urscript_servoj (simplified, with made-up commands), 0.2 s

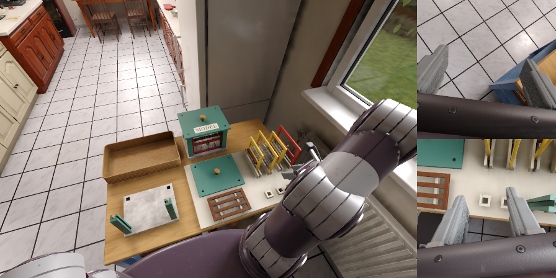R joints 70 19 31 110 66 37 35, 290 -457 1023, 53 15 -83, 27 -96 0, 50. L joints 103 -7 54 135 125 44 -3, 132 437 1031, 47 49 -73, 72 -69 0, 94. Torso joints 804. Base. Camera 14 -23 1677, 63 -19 -75, -29 -96 0
right: servoj([1.2135, 0.3377, 0.5374, 1.9178, 1.1532, 0.6437, 0.6085])
right: rq_move(118)
left: servoj([1.8053, -0.1233, 0.9476, 2.3637, 2.1825, 0.7744, -0.0562])
left: rq_move(0)
set_torso([0.804])
set_base([0.000, 0.000, 0.0000])

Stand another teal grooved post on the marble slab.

right: servoj([1.2718, 0.4239, 0.4818, 1.8206, 1.1370, 0.6355, 0.7262])
left: servoj([1.8053, -0.1243, 0.9483, 2.3642, 2.1838, 0.7748, -0.0572])
